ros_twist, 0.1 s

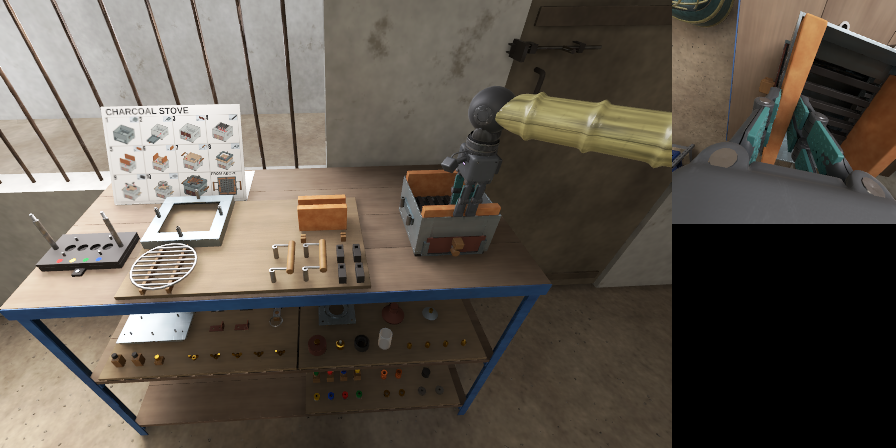R 709 -409 157, 0 0 -100, 100 -9 0, 20. Base. Head -9 39. Camera 135 -14 618, 76 -12 -64, -15 -99 0

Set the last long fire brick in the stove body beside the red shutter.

twist: {linear: {x: -0.003, y: -0.003, z: -0.010}, angular: {x: 0.00, y: 0.00, z: 0.00}}
gripper: {position: 0.030}
cmd_vel: {linear: {x: 0.000, y: 0.000}, angular: {z: 0.00}}
head: {pan: 0.00, tilt: 0.00}
